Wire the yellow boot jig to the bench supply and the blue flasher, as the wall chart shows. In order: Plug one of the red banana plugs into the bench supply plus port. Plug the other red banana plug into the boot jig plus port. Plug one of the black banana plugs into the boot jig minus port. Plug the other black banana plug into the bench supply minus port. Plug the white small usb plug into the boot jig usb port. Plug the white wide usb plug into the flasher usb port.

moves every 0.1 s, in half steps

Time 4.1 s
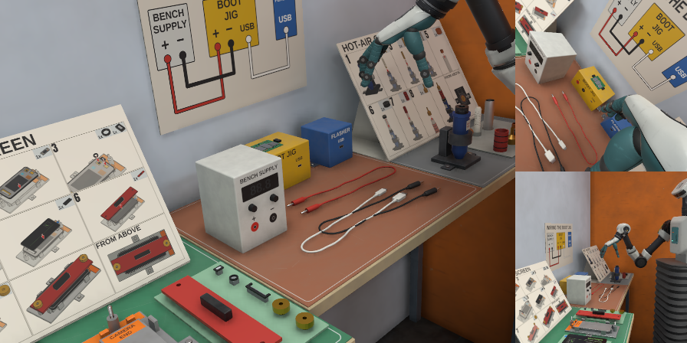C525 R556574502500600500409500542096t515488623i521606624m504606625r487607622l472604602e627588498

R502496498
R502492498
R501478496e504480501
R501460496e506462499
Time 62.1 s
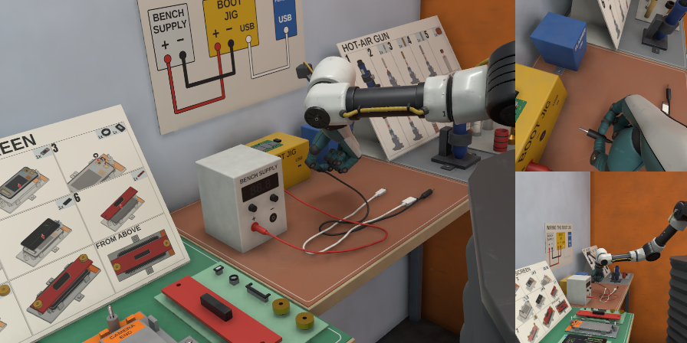C525 R517618503449586508576540552000t518535606i519555608m507545563r490543556l478542551e583560430

R438522515490470514500t501509496i501491494
R453524521493480509500t501510495i501489493
R469524521497490505500t502512494i502488492
R482518517500496502500t502513493i502487491
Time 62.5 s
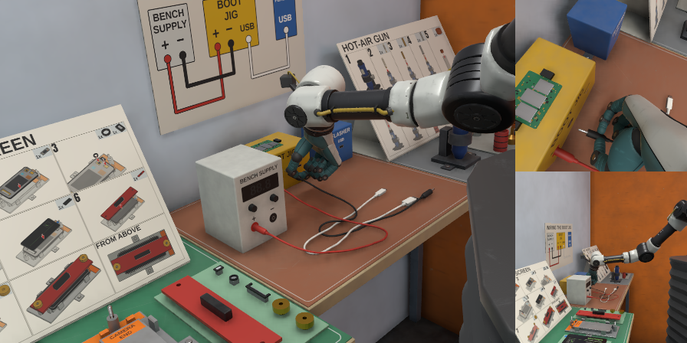C525 R506624507443582494563549560000t518535606i520555608m507545563r490543556l478542551e569560430

R491512509t503515492i501485489
R496504503t502514493i502487491
Rt502509496i501491494
Rt501507497i501493496
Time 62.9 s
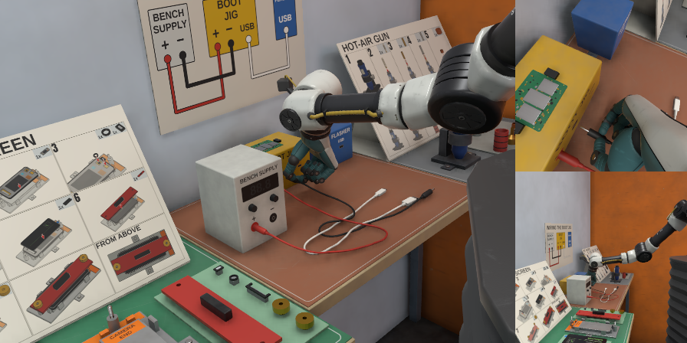C525 R505626509443582494563548561000t518535607i519555608m507545563r490543556l478542551e564560429

Rt502507497
hold
hold
hold
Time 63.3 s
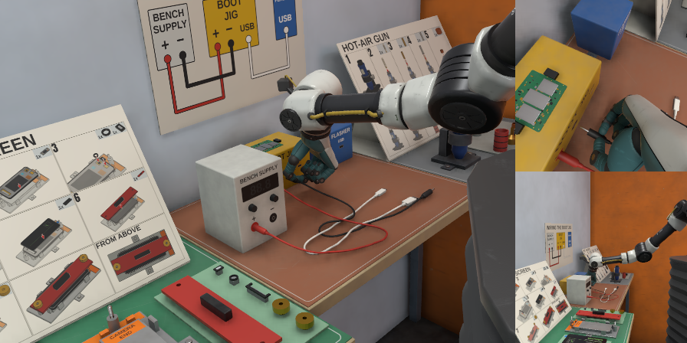C525 R505626509443582495563548560000t518535607i519555608m507545563r490543556l478542551e564560429

R503496495
hold
hold
hold
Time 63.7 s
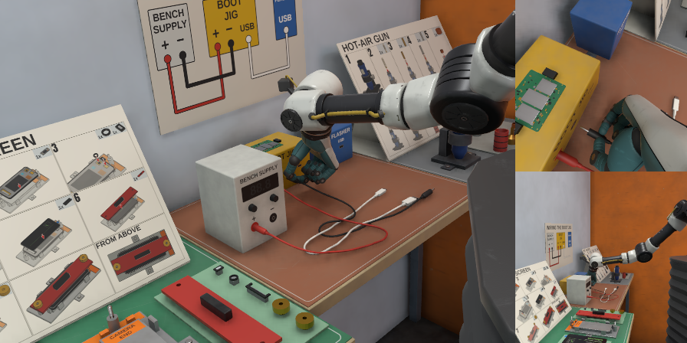C525 R505626508443582495563548560000t519535607i519555608m507545563r490543556l478542551e565560429

R498494502500496498500
R495494505498494498500
R493494505498496498500
R494496503
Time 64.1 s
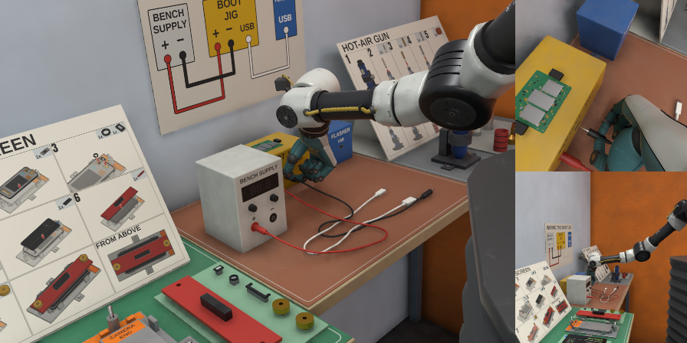C525 R504625510444582492562548561000t519535607i519555608m507545563r490543556l478542551e561558430

R494494503
R494494503
R494496503
R494496503
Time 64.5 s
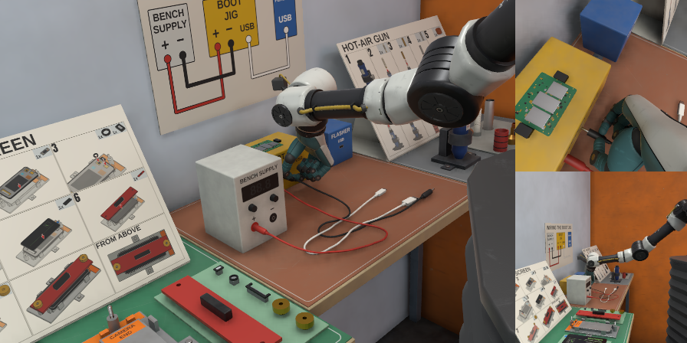C525 R503626511444582492562548561000t518535607i519555608m507545563r490543556l478542551e558557430

hold
Rt501509496i502491494
Rt501510495i502490493
Rt502512494i503488492
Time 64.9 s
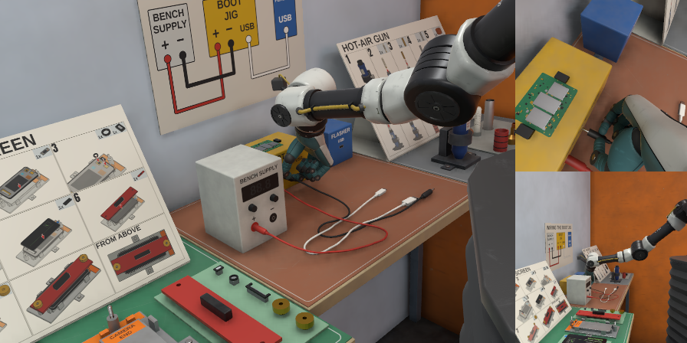C525 R503626511444582492563548561000t518535607i519555608m507545563r490543556l478542551e556556430

Rt502513493i503487491
R498492498t502517490i503484488
R494492503t503519488i505482486
R489492506t503520488i505481486
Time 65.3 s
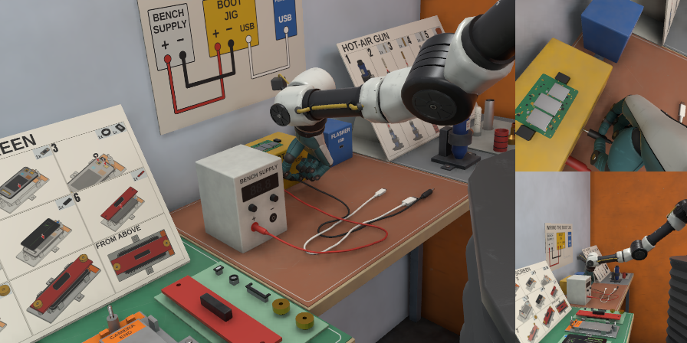C525 R503626512444582492562548561000t518535607i519555608m507545563r490543556l478542551e556556430

R485490508
R485492508
R484490513
R482490513
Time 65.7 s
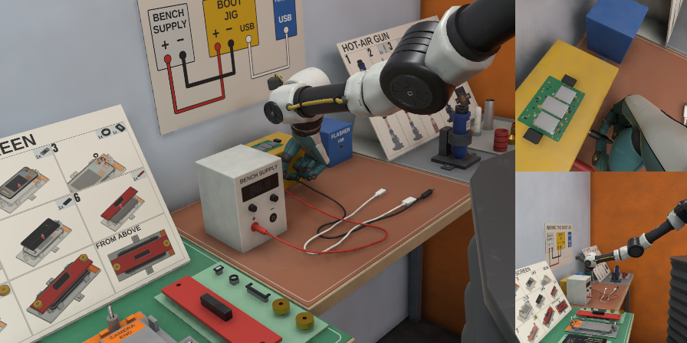C525 R501626513444583492563548561000t516536606i519555609m507545563r490543556l478542551e548551431

hold
hold
Rt505520488
hold
hold
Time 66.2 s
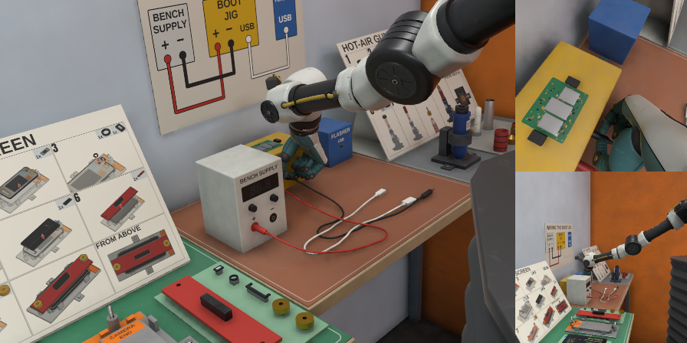C525 R501626514444583492563548561000t515536606i519555609m507545563r490543556l478542551e544548432

R496490501
R501490494
R505492491
R504494489
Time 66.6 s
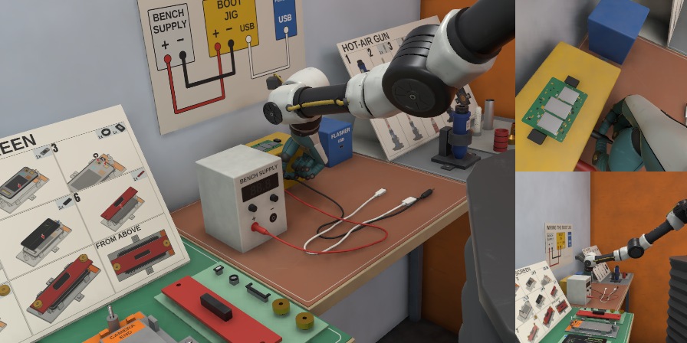C525 R501626514444582492563548561000t516536606i519555609m507545563r490543556l478542551e550552431

R505494491500498500500
hold
hold
hold
Rt501510494i502489493
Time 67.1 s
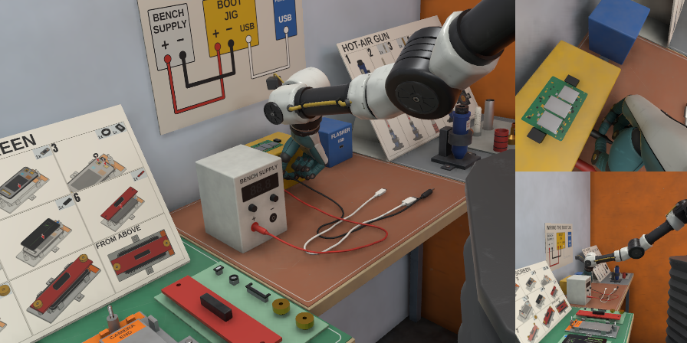C525 R501626513444582492562548562000t517536607i518555609m507545563r490543556l478542551e551553431

R503494495t499500500i500499500
Rt499498500i499502500
Rt499496500i496503499
R501496496t500489499i499511498m500499503r500499502l500499501
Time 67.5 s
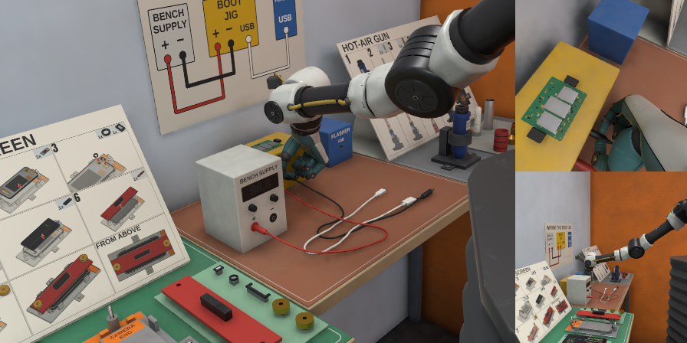C525 R501625513444582492562548562002t516534607i519557609m507545563r490543556l478542551e550553431

Ri498514498m500499506r500500504l501498505
Rt501494500i499509499r500499504l500499504
Ri499503500m500500506r500497504l501498504
Rm500500506r500497504l501499504
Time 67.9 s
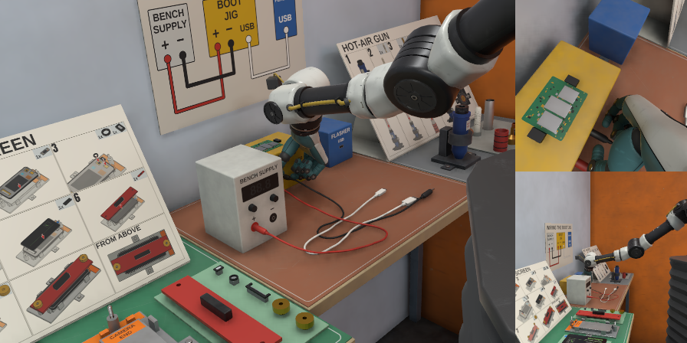C525 R501626513444582492562548562016t517525606i517569608m507544569r490542560l478540555e550553431

Ri500499500r500500503l501499504
Rr500501504
R503494495r500500502l500500502
Rr500500502
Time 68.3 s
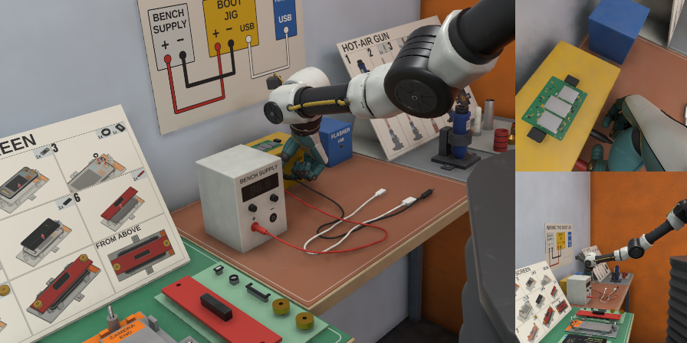C525 R501626513444582492562548562015t517525606i517568608m507544574r490541564l479539559e550553431

Rr500499501
hold
hold
R507484491
R514472484
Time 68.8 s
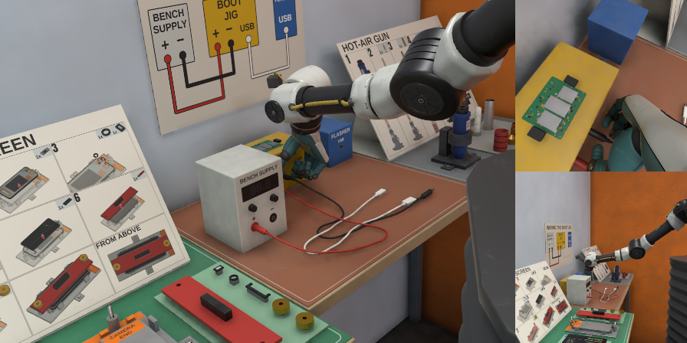C525 R501624513444583492562548562015t517525606i517568608m507544574r490540566l479539560e552554431

R521466479502502500500
R525466478502506500500
R529466478502508498500
R529468478502508498500
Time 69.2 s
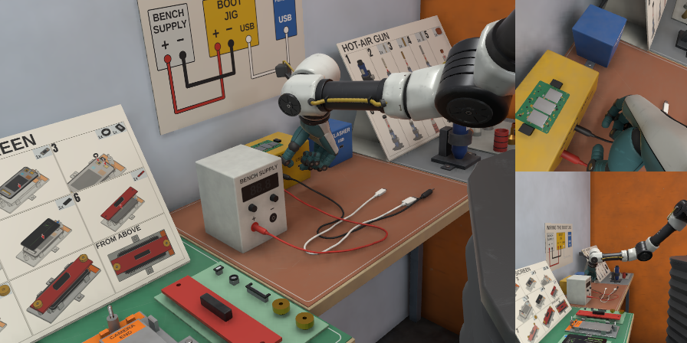C525 R507618509445583496565546560015t517525606i517568608m507544574r490540566l479539560e567558431

R520478485502506498500
R507490493
hold
hold
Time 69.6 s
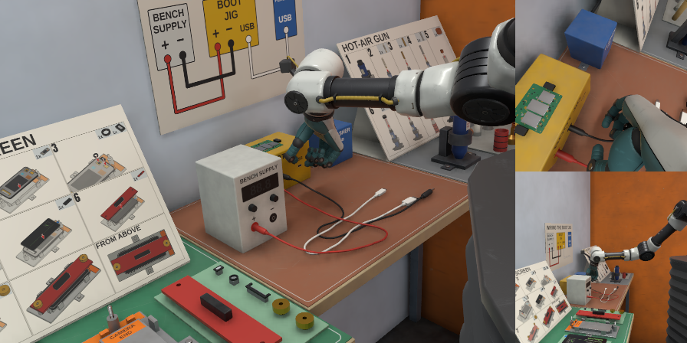C525 R508616508445584497567546559015t517525606i517568608m507544574r490540566l479539560e572558432

hold
hold
R500496498
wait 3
R498498498
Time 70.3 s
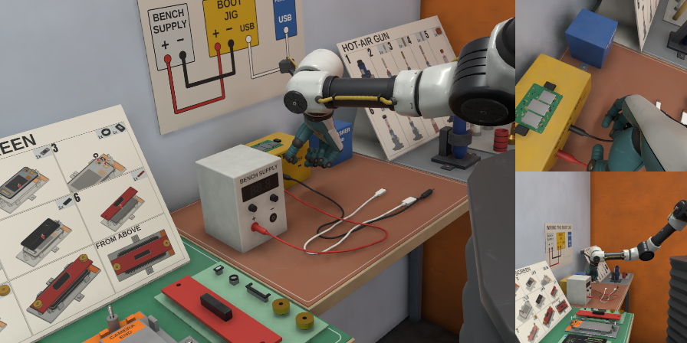C525 R508616508445584497567546559015t517525606i517568608m507544574r490540566l479539560e571558432

R494498503 B497501500
R491496507 B494503500
R489494510 B492505500
R487492510 B490505500
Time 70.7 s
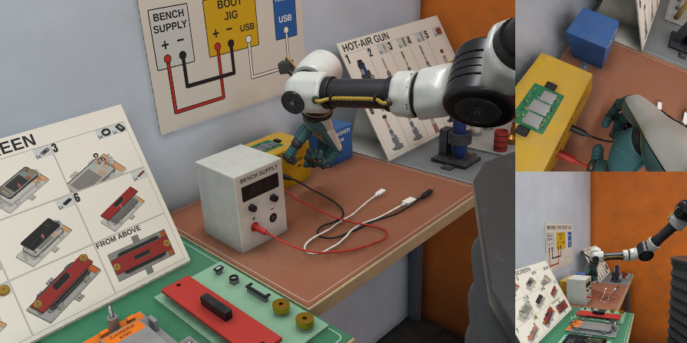C525 R508617508445584497567546559015t517525606i517568608m507544574r490540566l479539560e569558430

R482494513 B488506501
R482496517 B488506501
R482496517 B488506500
R482496515 B489506500
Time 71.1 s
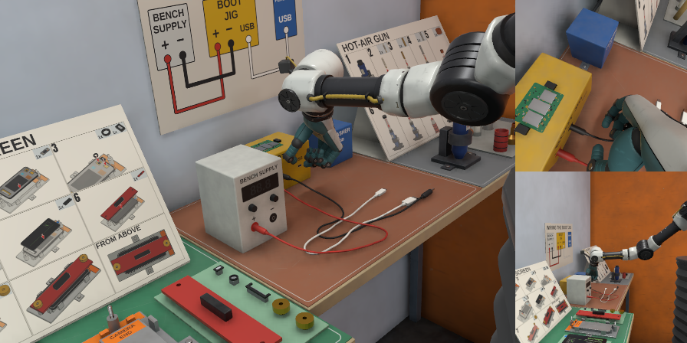C525 R508616508445584497567546559015t517525606i517568608m507544574r490540566l479539560e563555426

R485496510 B490505500
R489494508 B493503500
R495496505 B496502500
R496498501
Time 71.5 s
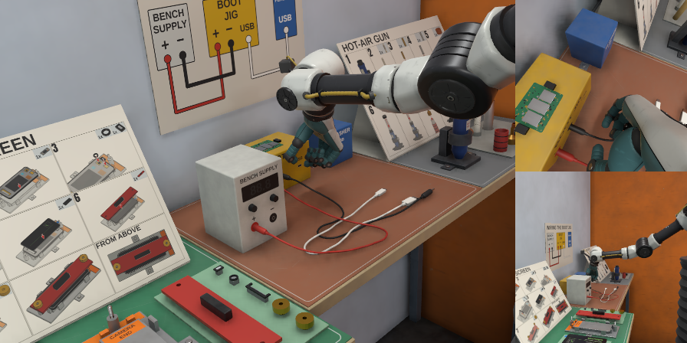C525 R508616508445583497567546559015t517525606i517568608m507544574r490540566l479539560e559552424

hold
hold
hold
hold
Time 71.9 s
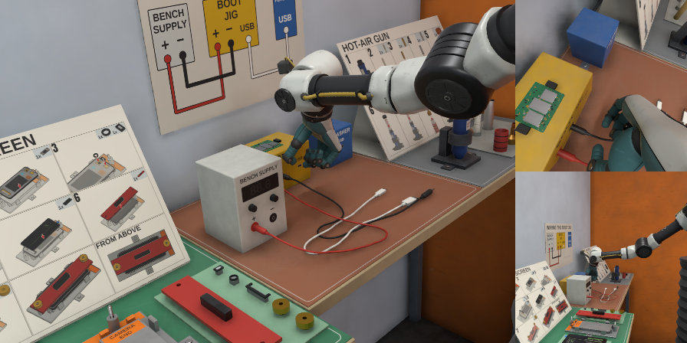C525 R507617508445584497567546559015t517525606i517568608m507544574r490540566l479539560e559552424

R523490491504508497500
R544484485505516493500
R560484481507522491500
R562486483507524491500
